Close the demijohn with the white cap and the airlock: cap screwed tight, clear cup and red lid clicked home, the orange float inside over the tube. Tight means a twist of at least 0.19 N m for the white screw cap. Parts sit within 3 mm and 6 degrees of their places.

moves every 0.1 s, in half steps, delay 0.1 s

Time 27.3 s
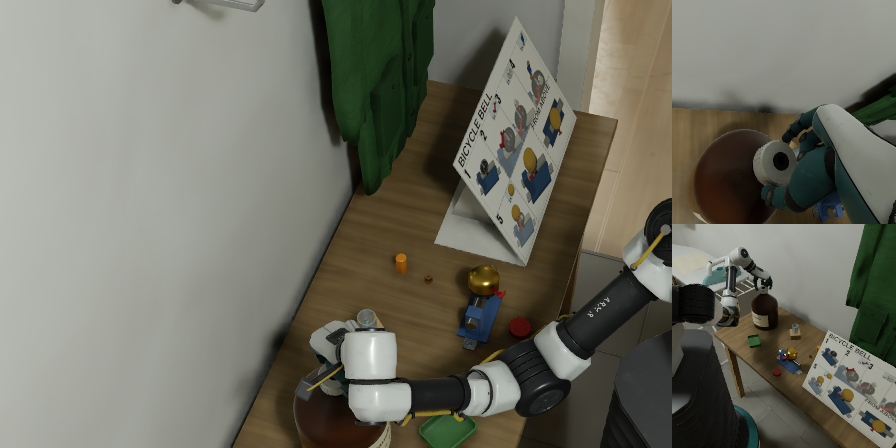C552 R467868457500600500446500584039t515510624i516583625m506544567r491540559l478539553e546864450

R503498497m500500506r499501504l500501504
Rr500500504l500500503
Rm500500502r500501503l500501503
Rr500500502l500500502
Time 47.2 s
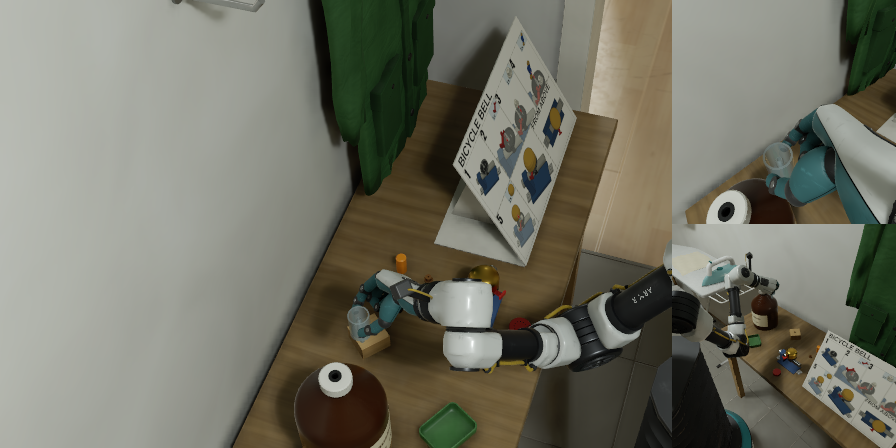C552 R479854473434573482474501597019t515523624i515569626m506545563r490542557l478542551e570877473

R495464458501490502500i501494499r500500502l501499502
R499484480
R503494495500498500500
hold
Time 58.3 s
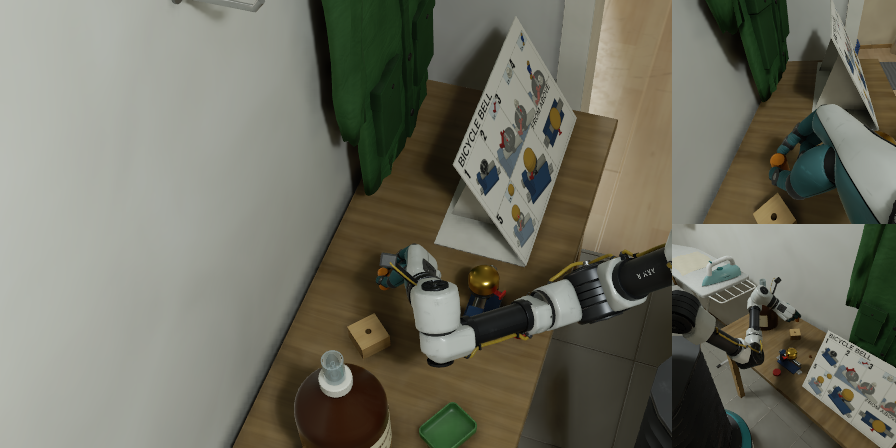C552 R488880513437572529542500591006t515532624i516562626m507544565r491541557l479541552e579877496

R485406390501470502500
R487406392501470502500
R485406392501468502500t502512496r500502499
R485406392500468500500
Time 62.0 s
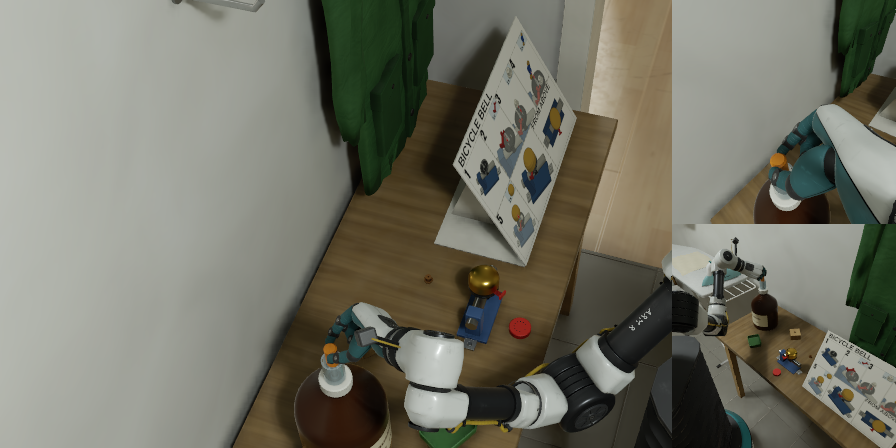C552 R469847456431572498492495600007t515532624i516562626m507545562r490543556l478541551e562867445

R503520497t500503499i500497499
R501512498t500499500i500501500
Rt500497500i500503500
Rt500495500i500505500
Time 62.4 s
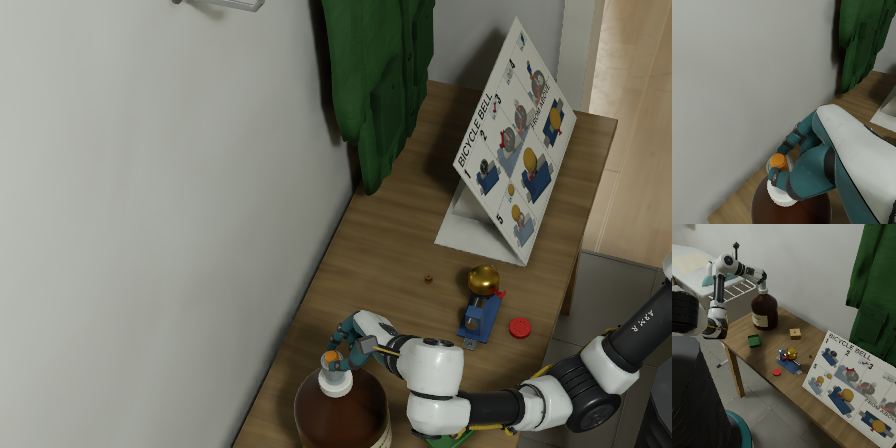C552 R469852456431572498492495600008t515530624i516563626m507545562r490543556l478541551e564870445

Rt500493500i500507500m500499505r500498504l500500503
Rt500496500i500505500m500499506l500499503
R504496499m500500506r500498507l501498506
Ri499500500m499500506r500500504
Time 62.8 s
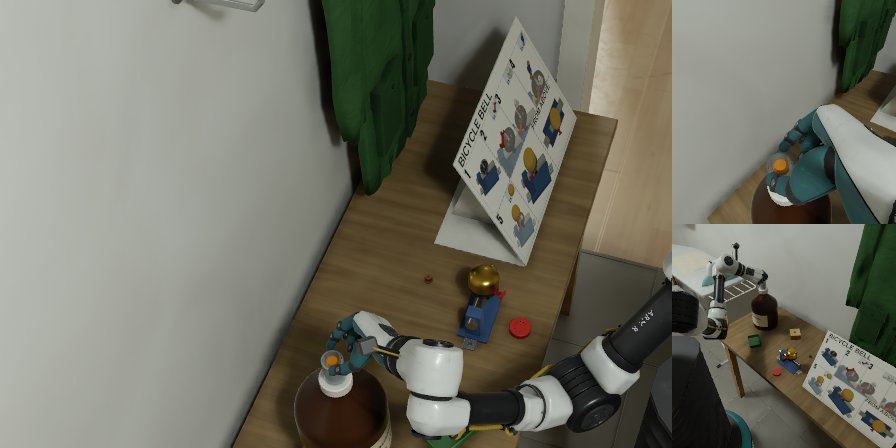C552 R469852456431572498492495600017t515524624i516569626m507544566r490541559l478541553e565870445

R506486500t500489500i499511500m499500506r500500502l500500503
R509464502497500497500t500486500i500513500m500499504r500500502l500500502
R530462512492502494500m500500502l500500502
R568482529491504490500m500500501r500500502
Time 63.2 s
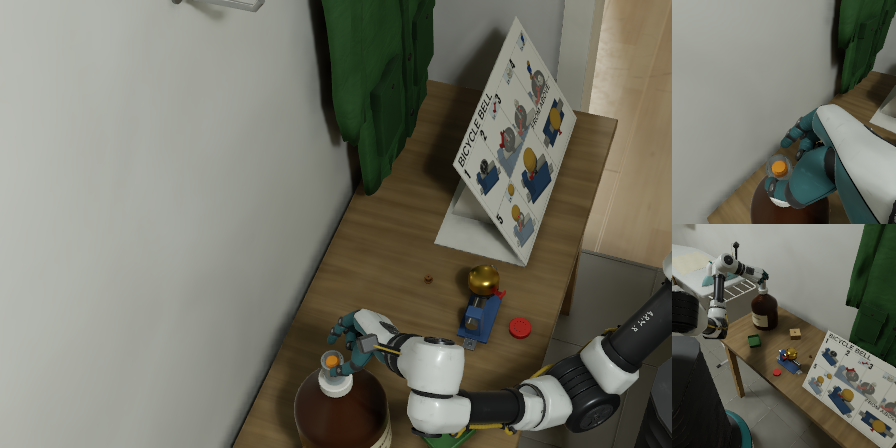C552 R469851456431573498492495600025t515519625i515575626m506544573r490541563l479540557e564869445

R597520544494506487500r500500502
R606546554496506486500
R603564557499506490500r500499501
R601574558502508491500
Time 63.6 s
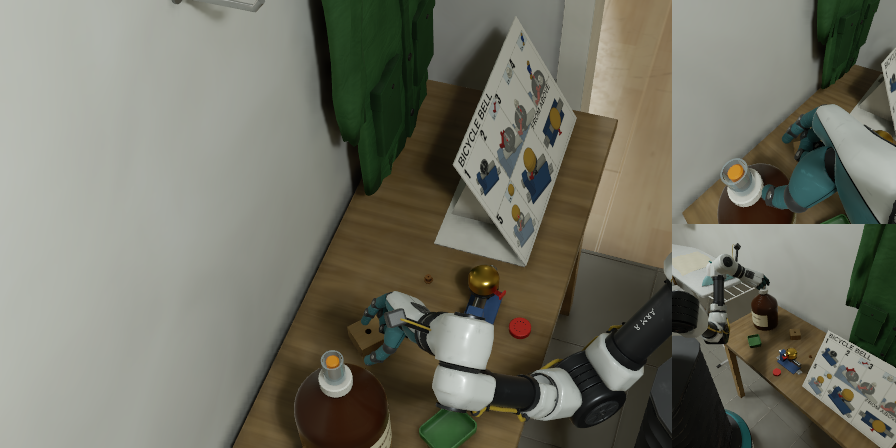C552 R485852464437577496495501600038t515510624i515583626m506543574r490541565l479539559e569874450

R600578554502508493500
R597580552500508494500
R598582554500508494500
R597580552498510494500
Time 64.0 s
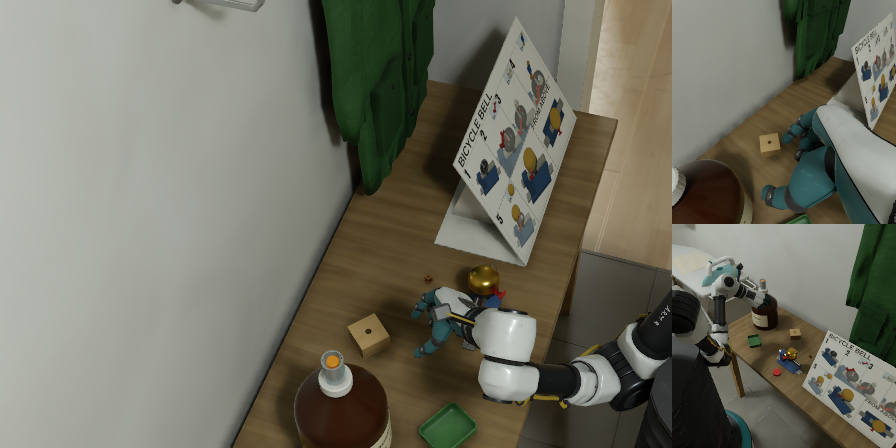C552 R505868476440580499499501600038t515510624i515583626m506543574r490540566l479539559e588886463

R599580552498512494500
R599580550498514492500
R597580550498518492500
R594582549496520493500
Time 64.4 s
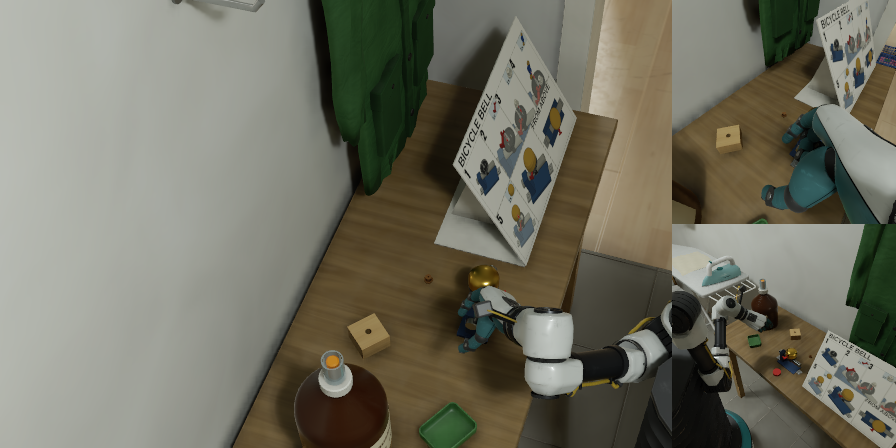C552 R524885486444583502507502600038t515510624i515583626m506543574r490540566l479539559e613889478

R591584552497522497500
R586584557500522500500
R581584563504520505500
R574584567509516512500
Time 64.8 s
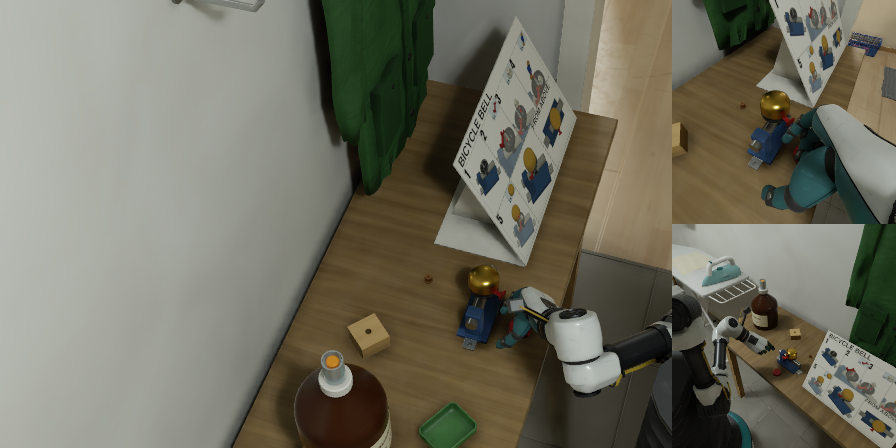C552 R542902498446584508521504598038t515510624i515583626m506543574r490540566l479539559e635883493

R564572561511510516500
R548554547511504516500
R530532527508502512500
R513514511
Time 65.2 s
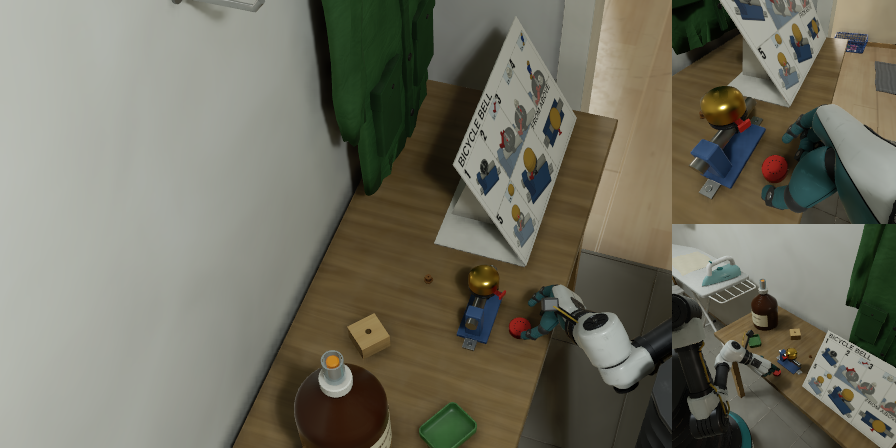C552 R555916510440578518528500596038t515510624i515583626m506543574r490540566l479539559e650873503

hold
hold
hold
hold
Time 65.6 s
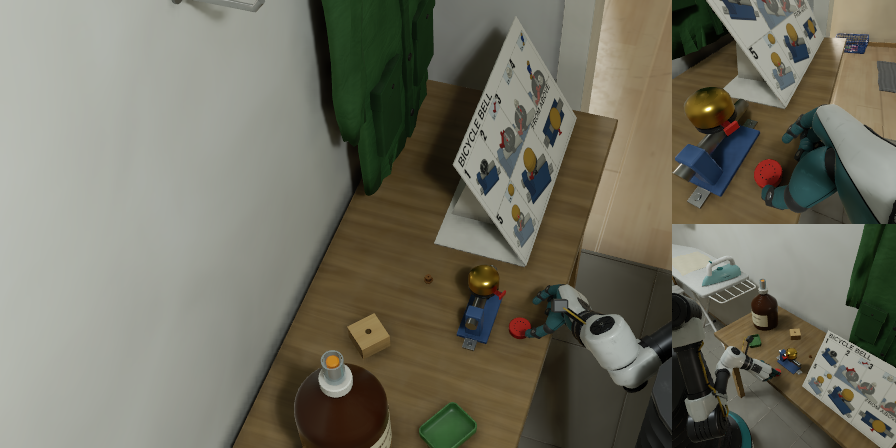C552 R556918512438576519529499596038t515510624i515583626m506543574r490540566l479539559e652871504

hold
R495498497
R495498495
R495498497
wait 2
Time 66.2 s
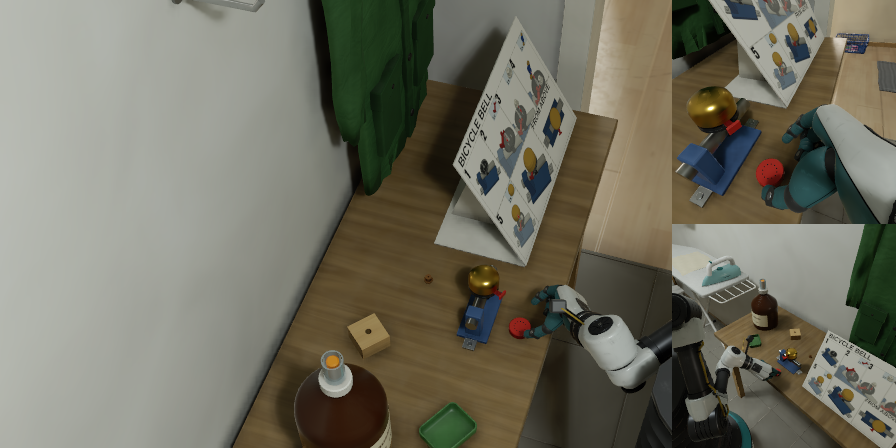C552 R556918512438576519529499596038t515510624i515583626m506543574r490540566l479539559e652871504

hold
R496508499t500502500i500498500
R489520499t500508500i500493500m500500499r500500499l500500499
R484532500t500504500i500497500m500500499r500501500l500499500
R482538503498500501500t500500499i500501500m500500501
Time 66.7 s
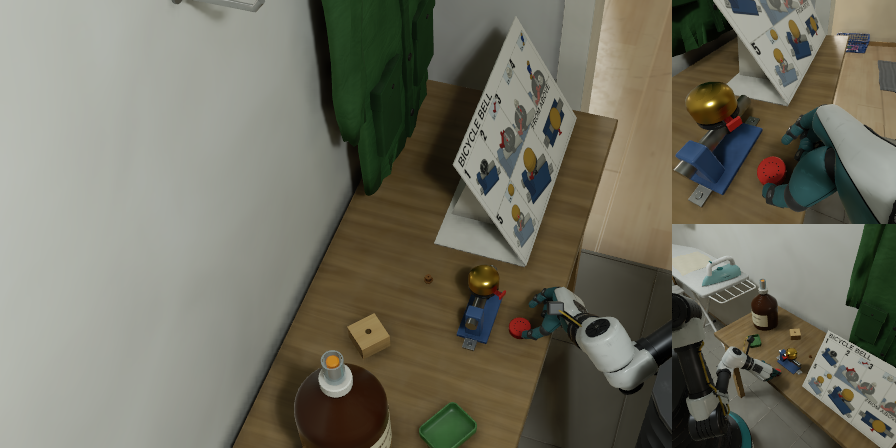C552 R554921512438576519529499596032t515514624i515579626m506543574r490540565l479539559e651872504

R484536502t500497500m500500501r500500501l500500501
R486530502t500504500i500495500
R492518500i500495500
R496508499i500495500
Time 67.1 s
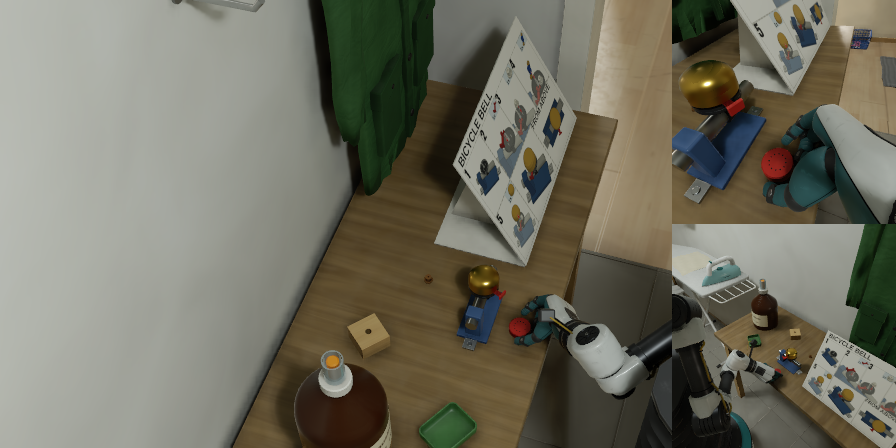C552 R551928513437576519529501596030t515515624i515578626m506543574r490540566l478539560e647874503

R498502499t500504500i500494500
Rt500504500
Ri500494500
Ri500495499
Rt500510498i500489497m500500497r500500497l501500498
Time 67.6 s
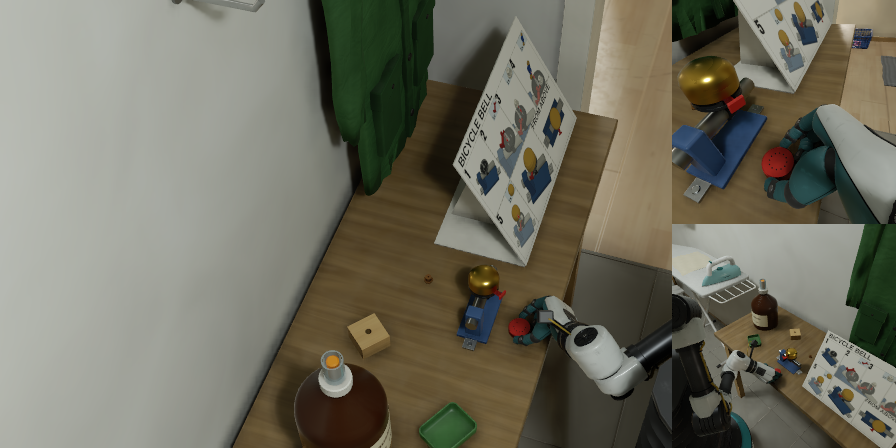C552 R551929513437576519529500596025t515519625i516573626m506543574r490540566l478539560e647875503

R499488498500502500500t501516497i502483496
R499468498500506500500t501518496i502484496m500500497r500500497l501501497
R495438489499516498500t501516497i502486497m500500497r500500497l501500497
R487410475499528496500t500510498i500491498m500500497r500500497
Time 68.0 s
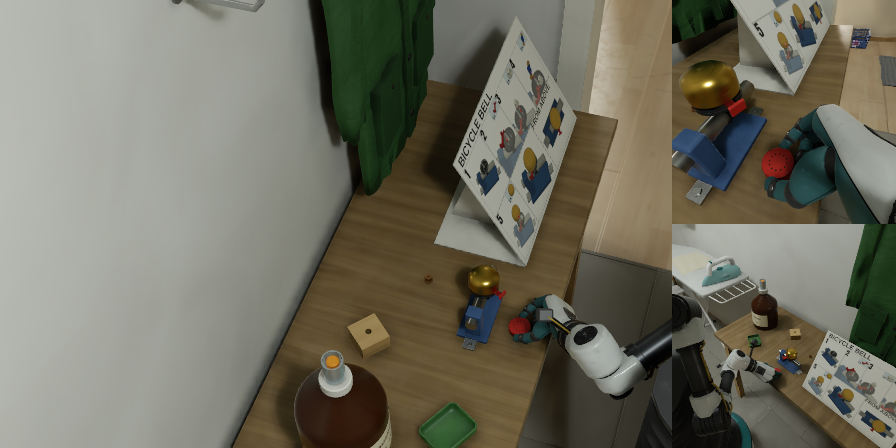C552 R551927513438576519530501595023t516519624i516571625m506543572r490540564l479539558e646875503

R474398457497528497500t500509499i500492499m500500497r500500497l500500498
R461398446495520497500t500511498i501490498m500500497r500500497l500500498
R446404444496506499500t500513498i501488498m500500497l500500498
R428406447501492502500t501514497i502486497m500500497r500501497l500501498
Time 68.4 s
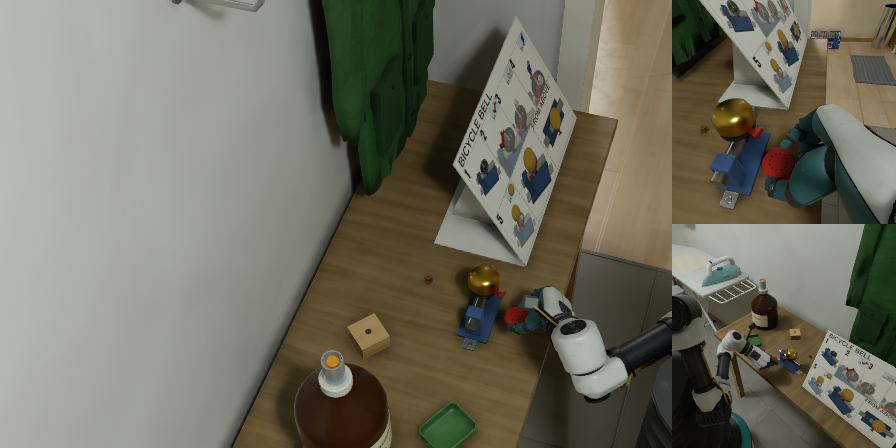C552 R547909507443577527545502589023t515520624i515572625m506544568r491540560l479540555e637882495

R416410450505482505500t501516497i502484496m500500497l500501498
R412414451505478505500t500511498i501489498l500501498
R410418450503474503500t500508499i501491499m500501498r499501499
R409418448502472501500i501492499l500501499
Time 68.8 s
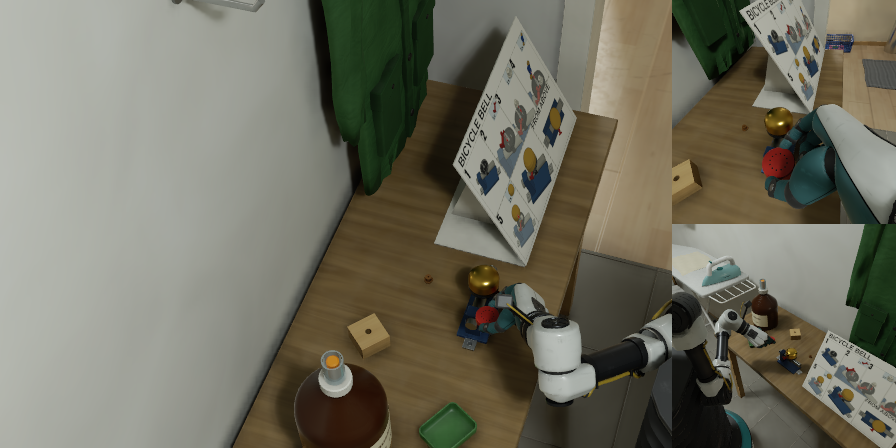C552 R532891497439576523537502593022t515520624i515571625m506544564r491541557l479541552e619888484

R411416446502472501500t500509499i501490498m500501499r499501499
R413416445500470500500t500512498i501488497r500502499
R413418445500470500500t501514498i502487497
R412418443501468502500t501512498i502489498
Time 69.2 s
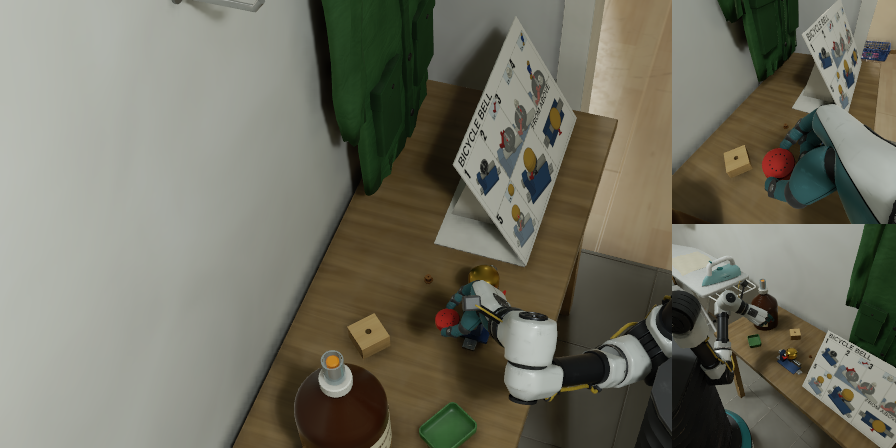C552 R513875486436576511518501598024t515519624i515571625m506545563r490542556l478541551e599888473

R412418443501468502500t501514497i502488497
R414418443501468502500t501516497i502486497
R416422442501470502500t501518496i502484496
R418426443501470502500i502483496
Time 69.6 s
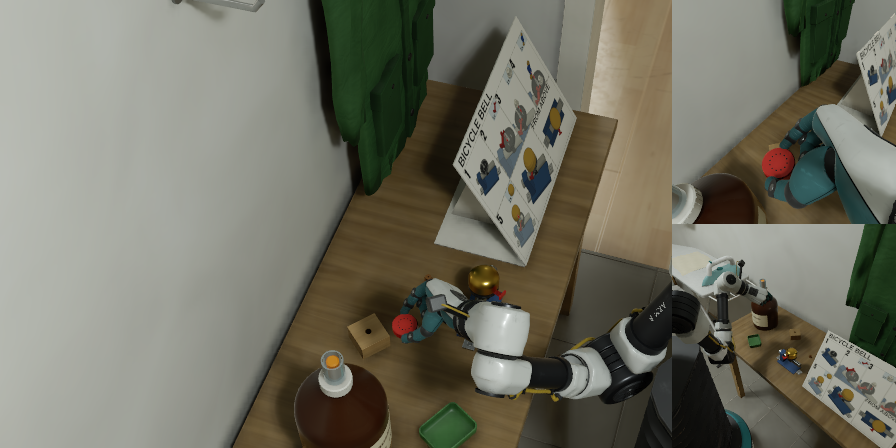C552 R495860475435576498497501600023t515520624i515571625m506545563r490543556l478542551e580882462

R428438449501474502500
R444454461501480502500
R467472476500488500500
R487486489
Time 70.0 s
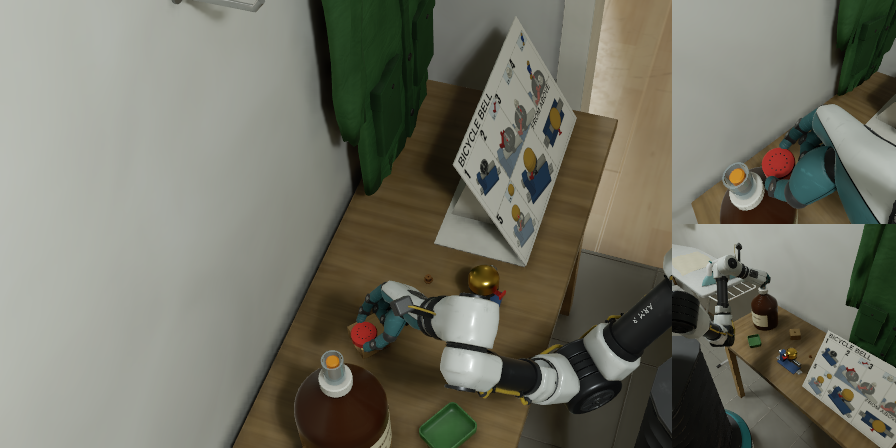C552 R480848464436576487480500598023t515520624i515571625m506545563r490543556l478542551e566874455

R499494496499498502500t500512498i501488498
Rt500508499i501493499
R504496499
R501496498i501492498
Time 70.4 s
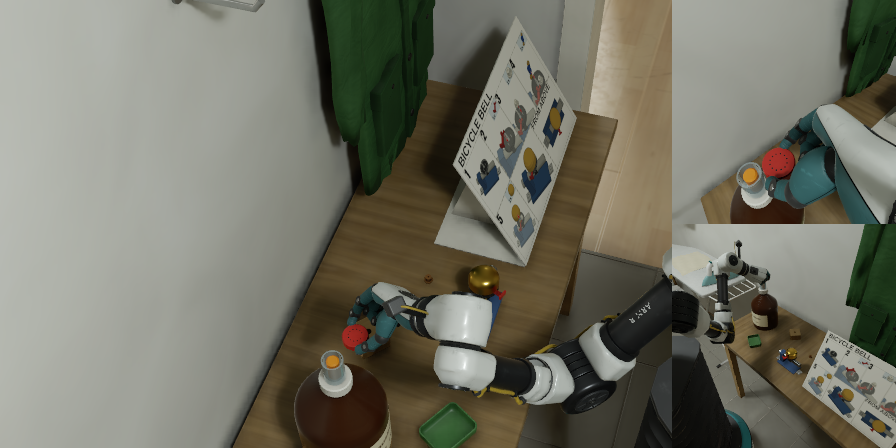C552 R478847463436575485477500597023t515520624i515572626m506545563r490543556l478542551e565872454

R484498486m500500501
R464500475502500501500
R456502468
R461506471
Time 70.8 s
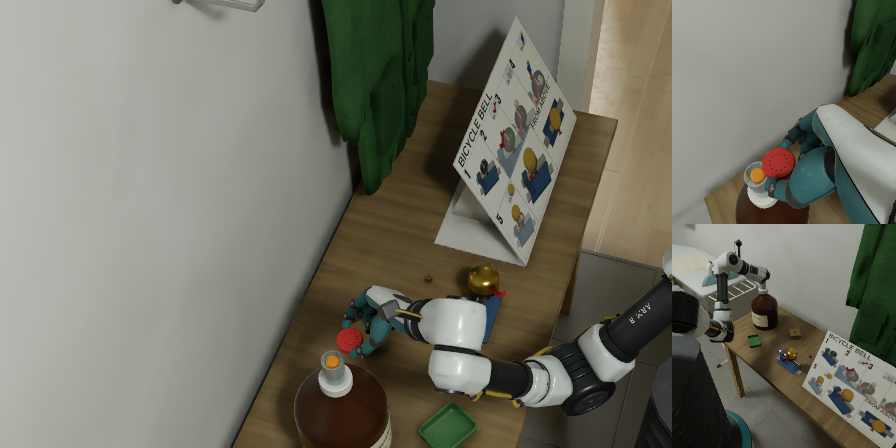C552 R475847461436575485477500597024t515519624i515572625m506545563r490543556l478542551e564871452

R474508482
R490512492
R499510498
R504510499r500500501
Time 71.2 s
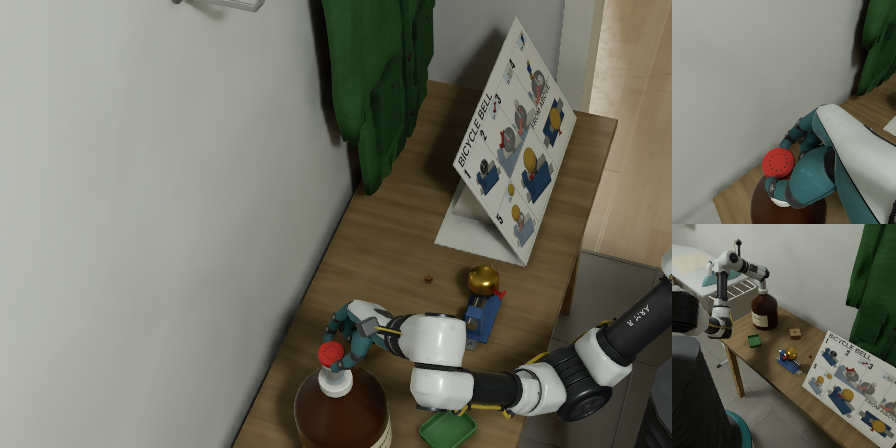C552 R469849457436575485477499597024t515519624i515572625m506545564r490543556l478542551e562869450

R503510497
R503508497
R502506499
R502504499
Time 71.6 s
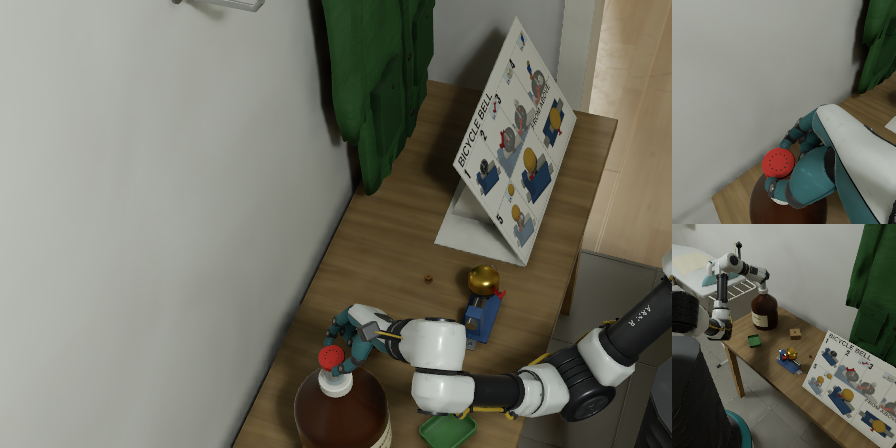C552 R469852457436575485477499597024t515519624i515572625m506545564r490543557l478542551e564870450

hold
hold
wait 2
R504496499
R506496498
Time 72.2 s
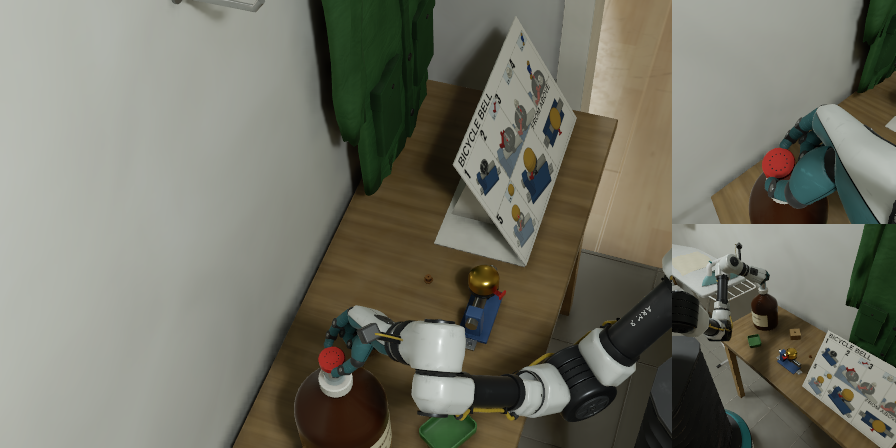C552 R469853457436575485477499597024t515519625i515571625m506545564r490543557l478542551e564871450

R508496500
hold
hold
Rt501511498i501490498r500500499
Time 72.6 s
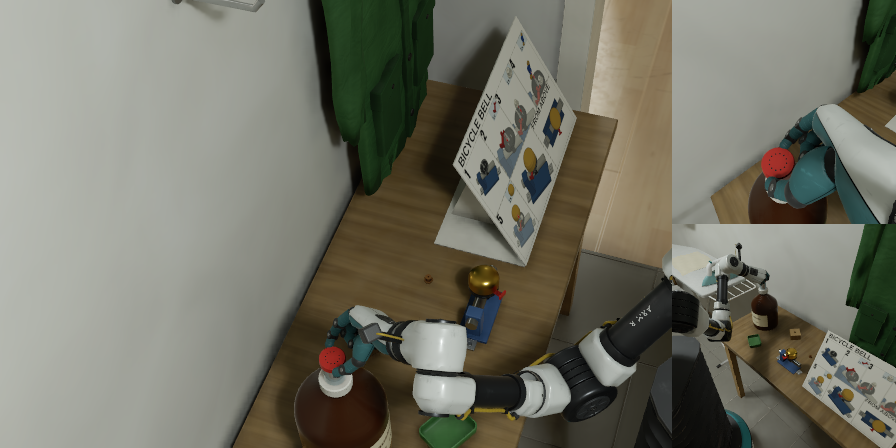C552 R469853457436575485477499597024t515520625i515572625m506545564r490543557l478542551e564871450

R506498498t502518496i502483496r500499500l500500501
R504500499t503529491i504473491
R504502499t503537487i505465486
R504504501t503540484i505461483r500501499
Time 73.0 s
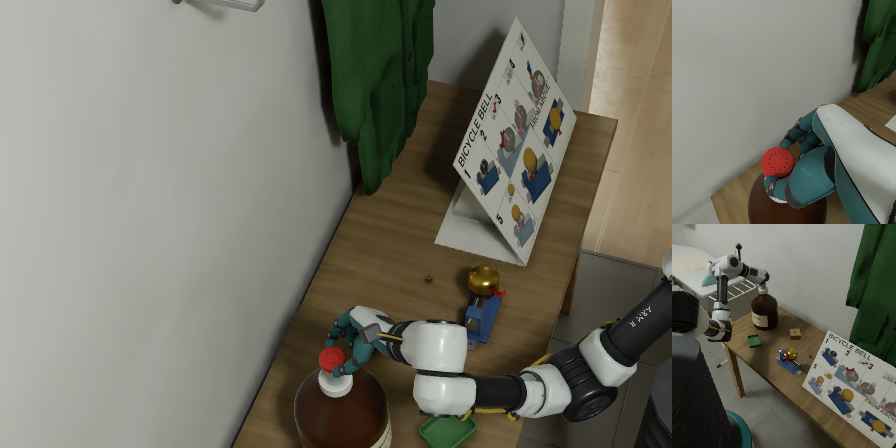C552 R469853457436575485477499597022t516521624i516571625m506545564r490542557l478542552e565871451

R504506501t502532489i503467488m500500499l500500499
R504510499i504468488
R504510499t502535487i502465486
R502512499t504539485i496462483
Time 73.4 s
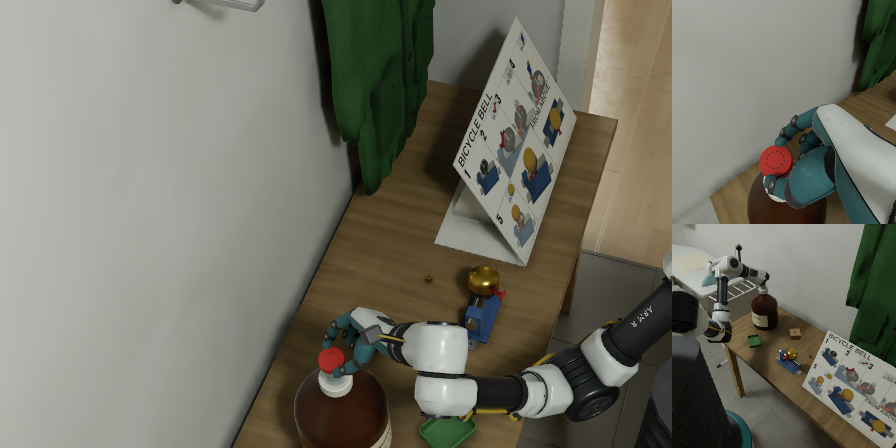C552 R469854457435575485477499597021t516521624i525570626m506545563r490543556l478542551e565872451

R500516500
R502518499i507463484
hold
R499516498
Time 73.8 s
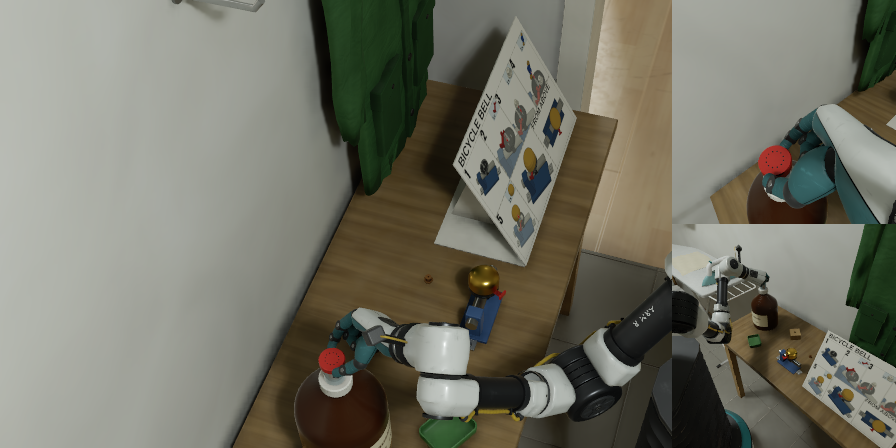C552 R470855457435574485477499597021t519521624i515570625m506545563r490543556l478542551e566873451

hold
Rt498539484
hold
R499506498t496532489i505469489
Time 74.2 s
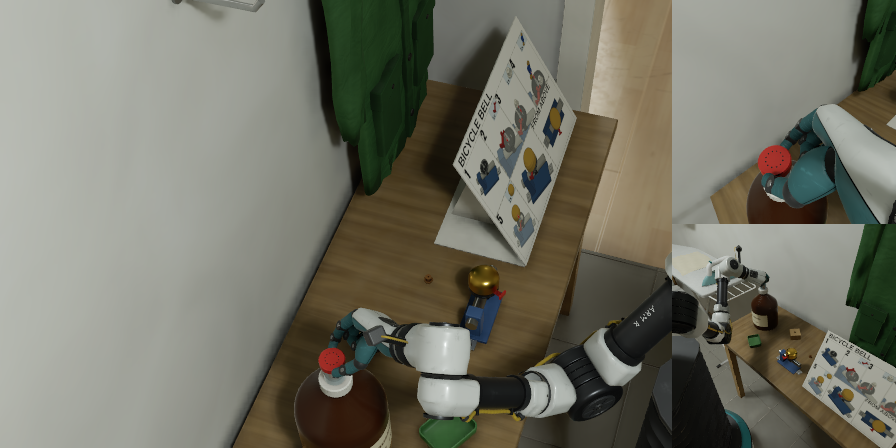C552 R470855457434574485477499597021t520521624i515570625m506545563r490543556l478542551e566873452

R499490498t495527492i504474492
R499482498t494523494i504478494
Rt495520495i504480495
Rt497518496i503482496
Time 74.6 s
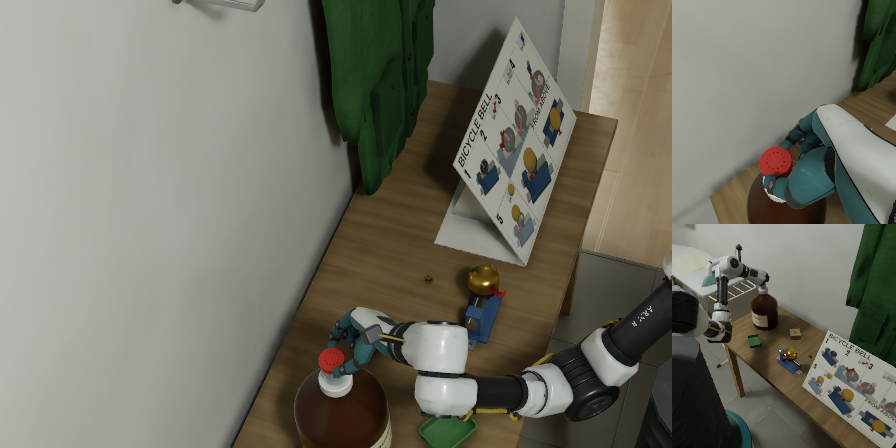C552 R469854457436575485477499597022t516521624i514570625m506545563r490543556l478542551e565872451

Rt499517496i503484496
R504490499t499516496i502485496
Rt499512498i502489498
R504490499t500504499i501496499
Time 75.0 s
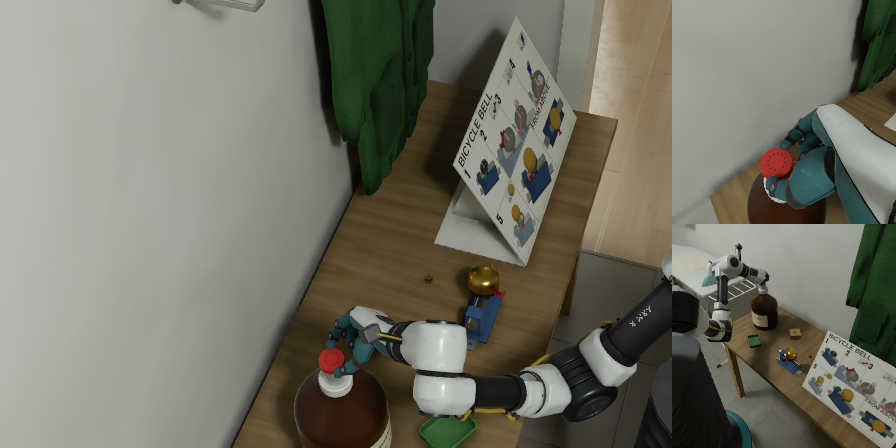C552 R469854457436575485477500597022t514520624i515571625m506545563r490543556l478542551e565871451

R504486499t501499500i500501500
R506470500t501497500i500503500
R515454500t501495500i500505500
R540448504t501491500i500510500m500499505r500498503l501499504
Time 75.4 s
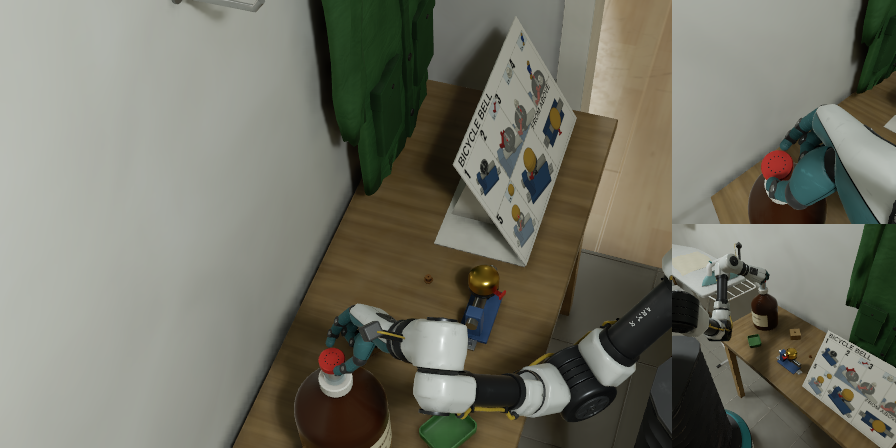C552 R469851457435575485477499597024t514519624i515572625m506545563r490543556l478542551e564870450

R569448508t500494500m500499506r500497504l500499503
R592456512t500497500m500500506r500498506l501498506
R601464514t500499500m500500506l500500503
R603474513m500500505l500500503
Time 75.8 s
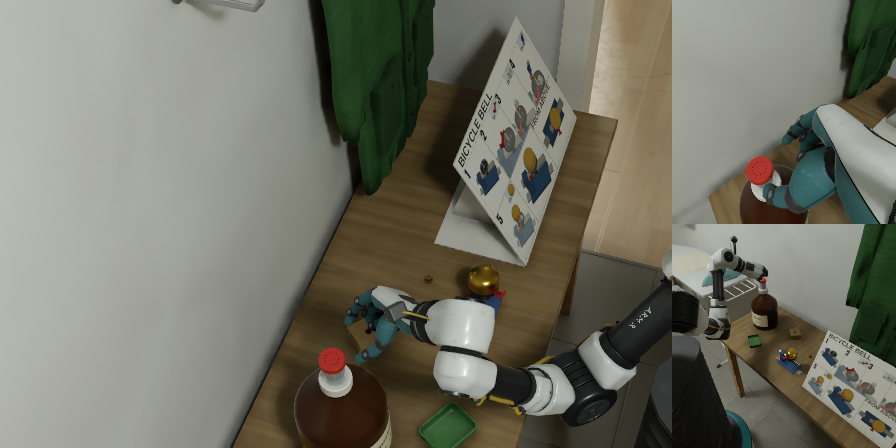C552 R481841459435575485477499597036t515512624i515581625m506544568r490540560l478540555e564870448

R599478515r500500502l500500502
R584484512m500500502r500500502
R565488509r500500502
R538494504r500500502l501500501
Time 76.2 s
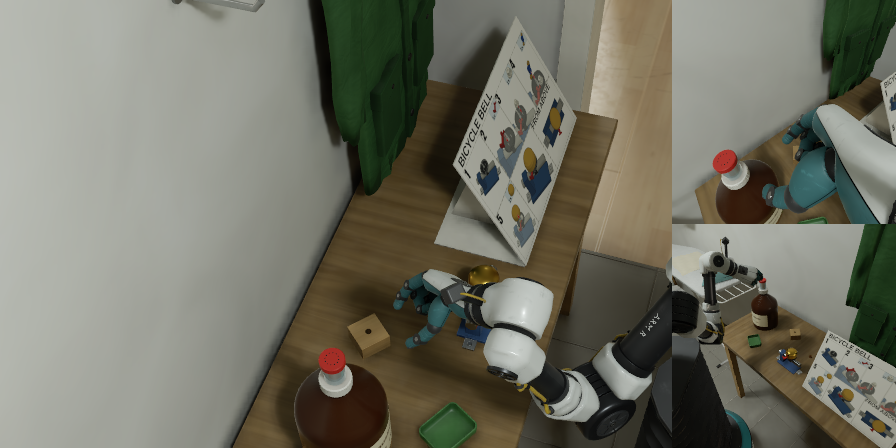C552 R499837462435575485477499597036t515511624i515582625m506544573r490540564l478540558e571873443

hold
Rt500501500
Rl500499501
hold
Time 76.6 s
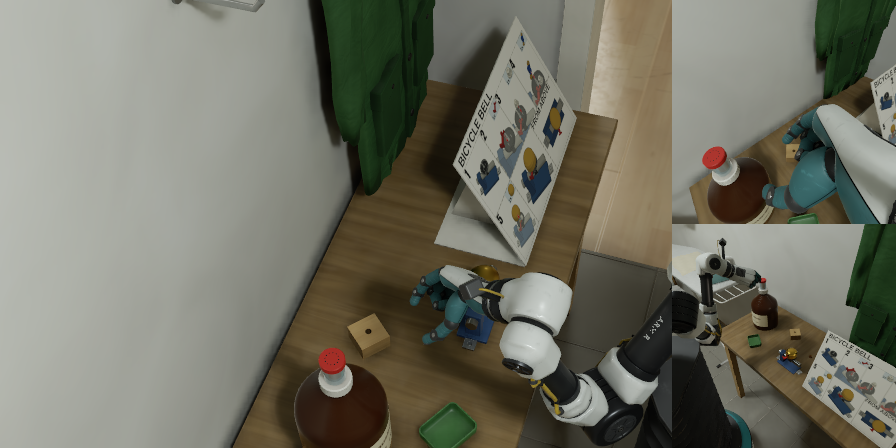C552 R504837463435575485477499597036t515511624i515582625m506544574r490540565l479540559e572874441

hold
hold
hold
hold
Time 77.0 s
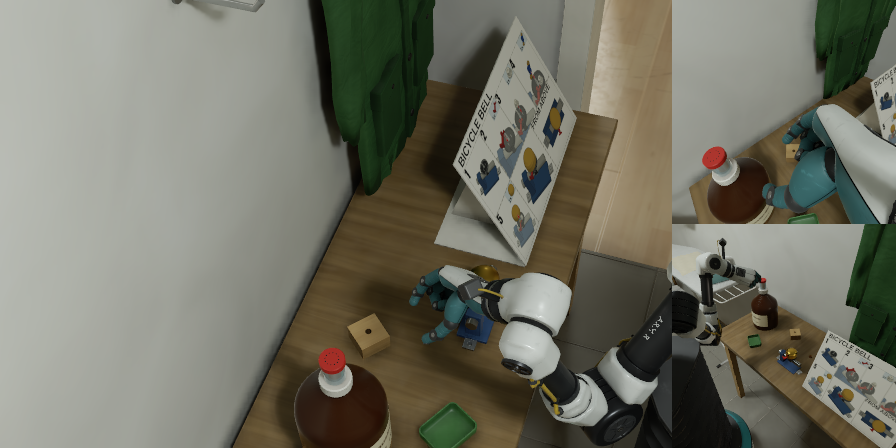C552 R504837463436575485477499597036t515512624i515582625m506544574r490540566l479539560e572874441

hold
hold
hold
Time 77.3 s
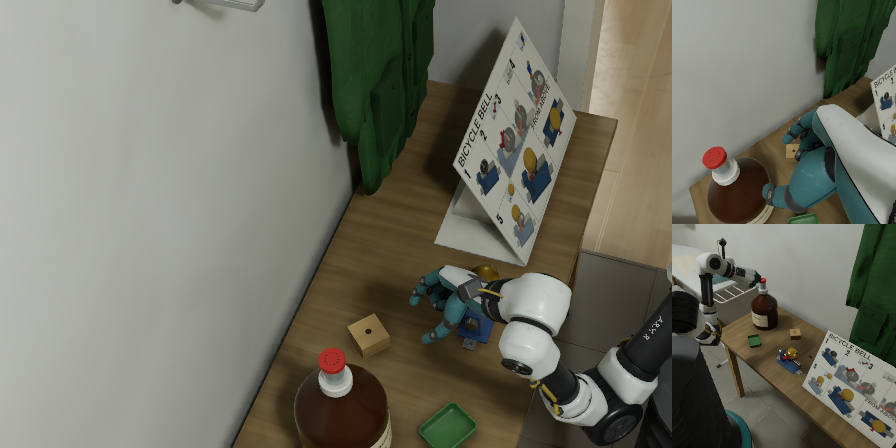C552 R504837463436575485477499597036t515512624i515582625m506544574r490540566l479539560e572874441

hold
hold
hold
hold
hold
hold
hold
hold
hold
hold
hold
hold
hold
R504496499
done
